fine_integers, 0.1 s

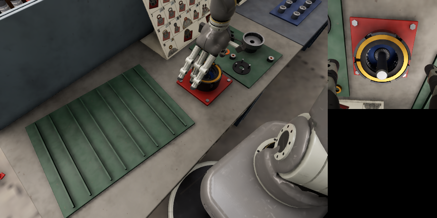R 458 -170 108, 0 0 -100, -15 99 0, 152, tips 0 -92 176, 30 125 157, 0 91 178, -30 125 157. Base. Camera 137 269 670, 41 -29 -86, -60 -80 -2
45783,-16960,10846,2354,-31314,36,15230,0,-9225,17595,3034,12463,15674,0,9082,17796,-3034,12488,15651,0,0,0

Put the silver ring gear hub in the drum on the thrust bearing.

45790,-16965,11936,2355,-31314,36,15230,0,-9244,17600,3034,12527,15721,0,9074,17804,-3034,12497,15641,1,-11,-1
